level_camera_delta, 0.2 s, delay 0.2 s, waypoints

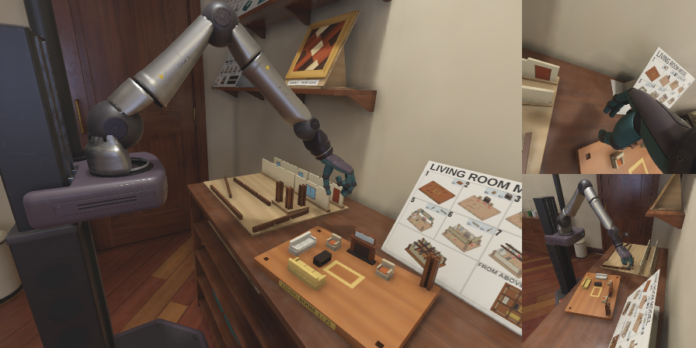R 251 313 763, 1 100 0, 100 -1 0, 32, tips 15 23 124, 23 70 126, 6 70 126, -10 40 66, -21 39 59. Base. Camera 460, 1 32 95, 100 -2 0

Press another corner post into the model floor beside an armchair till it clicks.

R443502608501459501501t500500500i500500500m500500500r500500500l500500500 B500500500
